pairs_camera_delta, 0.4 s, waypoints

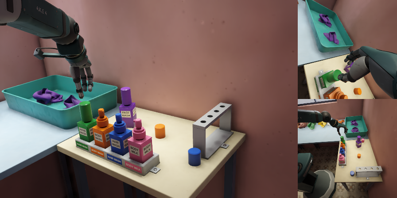R -208 -27 895, 7 93 35, 11 -36 93, 45, tips 16 17 125, 24 77 126, 6 77 125. Base. Camera 1269, -7 -93 -35

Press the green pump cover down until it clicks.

position x=+1 y=+38 z=-3 rotation rx=+0.0 ry=+0.1 rz=+0.0 grip=-1 thumb thumb_x=-1 thumb_y=+0 thumb_z=-1 index index_x=+0 index_y=+0 index_z=+0 middle middle_x=+0 middle_y=+0 middle_z=+0 | base forward=+0 left=+0 turn_left=+0.0
